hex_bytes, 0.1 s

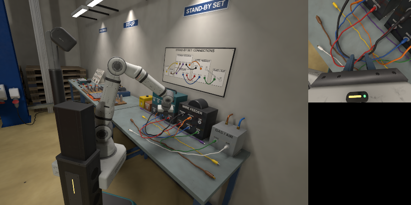R 103 446 994, -3 89 45, 100 0 7, 32. Base. Camera 616, 2 31 95, 100 -7 0

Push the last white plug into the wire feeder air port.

83F70E85886F804746B69800800800
